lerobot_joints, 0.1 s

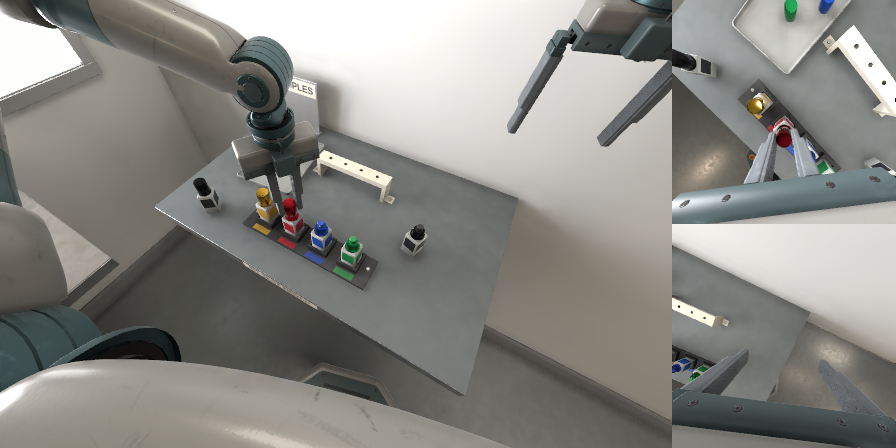R joints 120 42 -103 101 -67 93 -124, 583 -242 268, 0 0 -100, 0 -100 0, 128. L joints 120 42 -121 133 99 -68 122, 447 198 107, 0 0 -100, 63 -77 0, 27. Torso joints 671. Base. Camera 126 18 536, 56 14 -81, 25 -97 0
{"right_j1.pos": 119.8, "right_j2.pos": 42.3, "right_j3.pos": -103.3, "right_j4.pos": 100.5, "right_j5.pos": -67.5, "right_j6.pos": 93.2, "right_j7.pos": -123.6, "right_grip.pos": 100, "left_j1.pos": 119.5, "left_j2.pos": 42.1, "left_j3.pos": -121.2, "left_j4.pos": 132.9, "left_j5.pos": 99.2, "left_j6.pos": -68.4, "left_j7.pos": 122.4, "left_grip.pos": 21, "t1.pos": 670.9, "forward.pos": 0.0, "left.pos": 0.0, "turn_left.pos": 0.0}

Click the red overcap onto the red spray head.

{"right_j1.pos": 119.8, "right_j2.pos": 42.3, "right_j3.pos": -103.3, "right_j4.pos": 100.5, "right_j5.pos": -67.5, "right_j6.pos": 93.2, "right_j7.pos": -123.6, "right_grip.pos": 100, "left_j1.pos": 119.3, "left_j2.pos": 42.0, "left_j3.pos": -121.3, "left_j4.pos": 132.9, "left_j5.pos": 99.0, "left_j6.pos": -68.2, "left_j7.pos": 122.5, "left_grip.pos": 1, "t1.pos": 670.9, "forward.pos": 0.0, "left.pos": 0.1, "turn_left.pos": 0.0}
